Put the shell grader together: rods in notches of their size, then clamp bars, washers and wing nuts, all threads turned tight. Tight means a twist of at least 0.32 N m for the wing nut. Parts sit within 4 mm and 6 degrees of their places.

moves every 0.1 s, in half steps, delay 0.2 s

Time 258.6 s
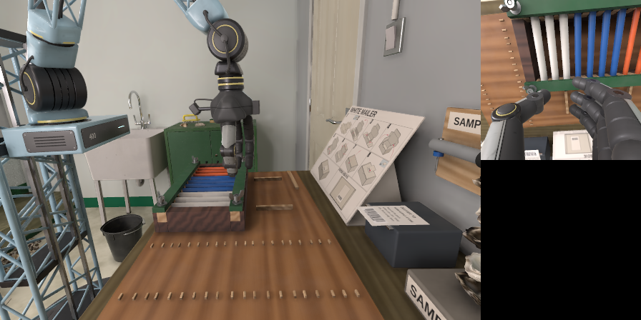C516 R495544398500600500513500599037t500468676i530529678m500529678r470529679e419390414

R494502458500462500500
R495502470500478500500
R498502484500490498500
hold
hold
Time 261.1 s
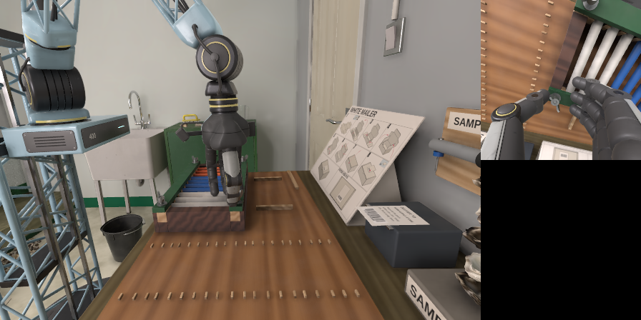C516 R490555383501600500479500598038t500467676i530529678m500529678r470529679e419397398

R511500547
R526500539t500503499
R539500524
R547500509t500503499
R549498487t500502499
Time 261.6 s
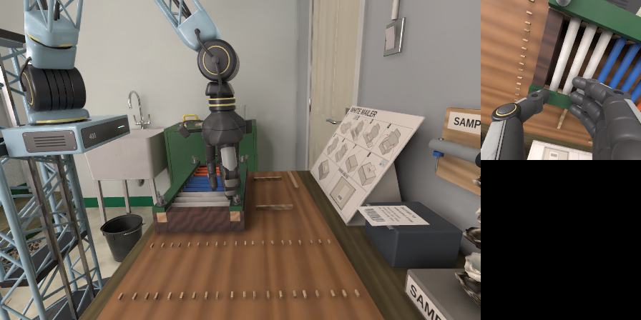C516 R491555393501600500479500598038t500467676i530529678m500529678r470529679e420395403

R539500472
R524500457
R505500451
R485500455t500498501
R468502463t500497501
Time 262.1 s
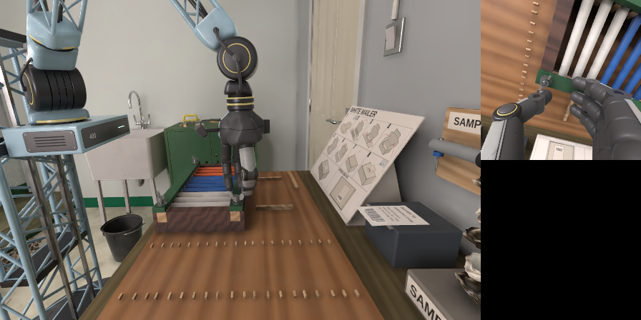C516 R500555388500600500479500598034t500471675i530529678m500529678r470529679e424399401

R458500480
R453500495t500497501
R456498517
R465498532
R481500544
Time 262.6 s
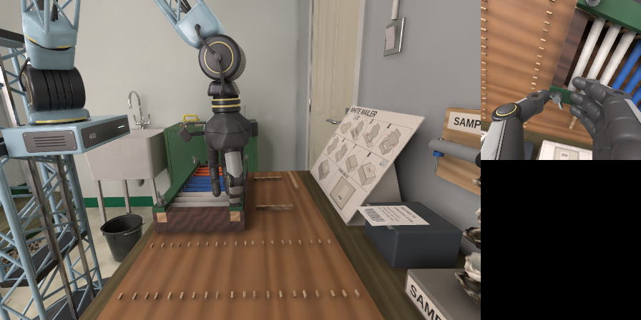C516 R491555382501600500479500598038t500468676i530529678m500529678r470529679e419398398

R499500548
R521500544t500502499
R534500535t500503499
R544500517
R548500499t500503499
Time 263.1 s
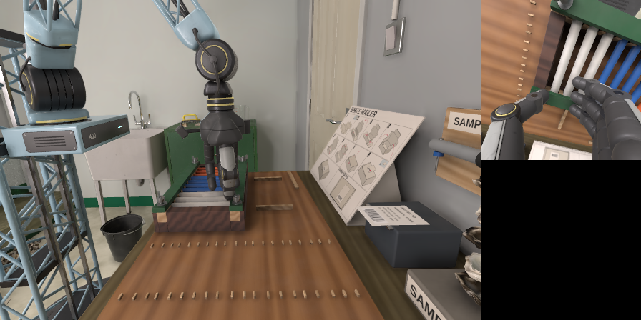C516 R490555393501600500479501598039t500466676i530529678m500529678r470529679e419394403

R544500479
R532500464
R515500452t500499501
R495500452t500498501
R477502458
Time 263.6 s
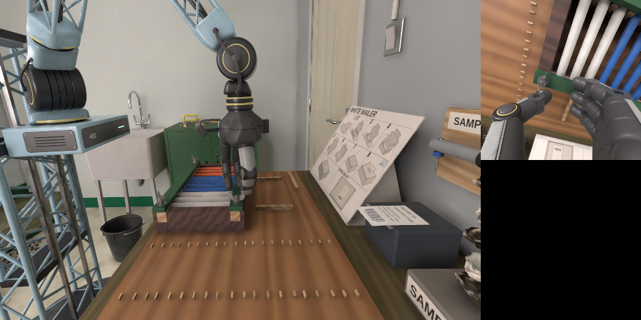C516 R500555390500600500479500598034t500471675i530529678m500529678r470529679e424399402

R463500470t500497501
R454500487
R452498505
R459500527t500499500
R472498539
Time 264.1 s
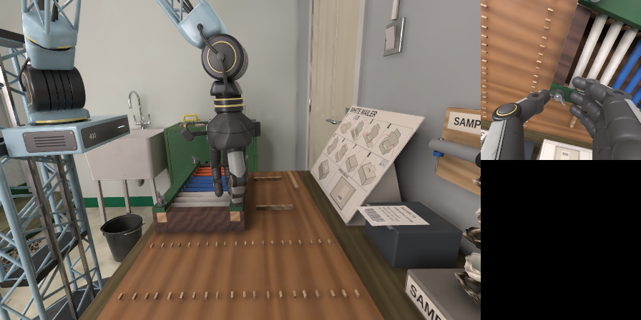C516 R493555382501600500479500598037t500468676i530529678m500529678r470529679e420398397

R491500547
R509500547
R526500539t500503499
R539500528
R547500509t500504499
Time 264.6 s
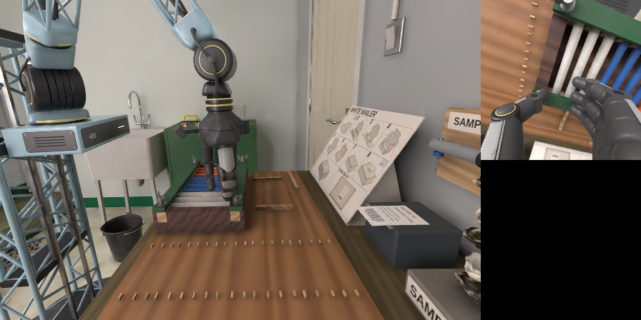C516 R489555392501600500479501598039t500466676i530529678m500529678r470529679e418394402

R547500489
R537500470
R526500459
R507500453
R487502453t500498501
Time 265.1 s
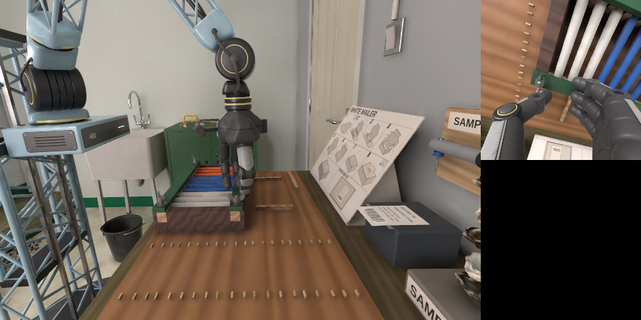C516 R499555391500600500479500598034t500471675i530529678m500529678r470529679e424398402

R468500461t500497501
R457498476
R451498497t500497501
R453500515
R465500532
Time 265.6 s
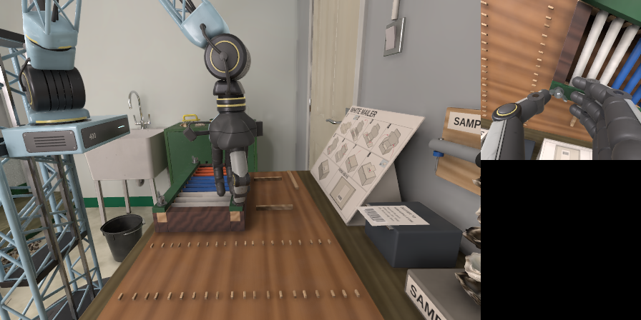C516 R494555382501600500479500598037t500469676i530529678m500529678r470529679e421399397

R479500545
R499500550
R517500546t500502499
R534500535t500503499
R544500519
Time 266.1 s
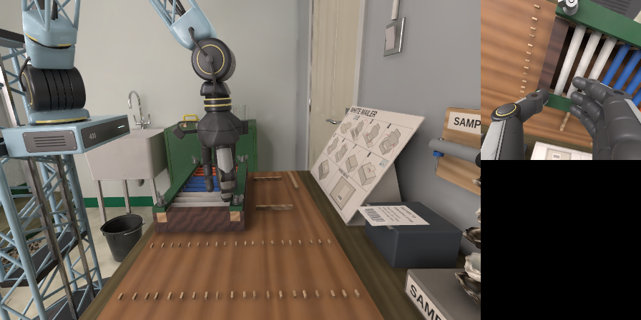C516 R488555391501600500479501598039t500466677i530529678m500529678r470529679e418394402

R548500499t500503499
R546500481
R532500464
R517500454
R495500452
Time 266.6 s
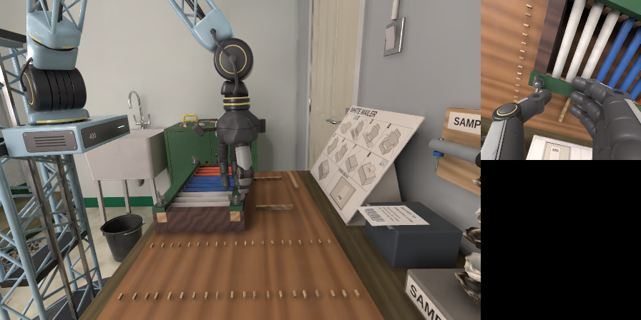C516 R499555392500600500479500598034t500471675i530529678m500529678r470529679e424398403

R479502456t500498501
R463500470t500497501
R452500485
R452498505
R460500516t500499500
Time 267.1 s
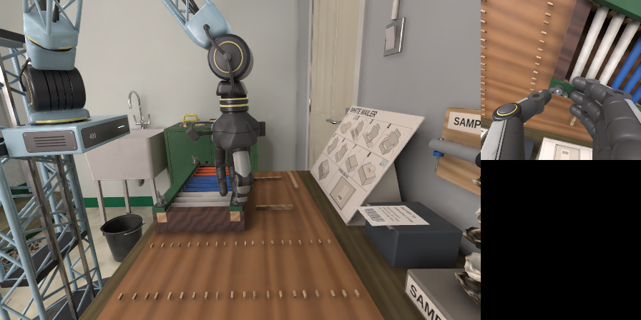C516 R495555382501600500479500598036t500469676i530529678m500529678r470529679e421399397

R488500501
R512502481
R518504476t500501500
R509502489t500501500
hold
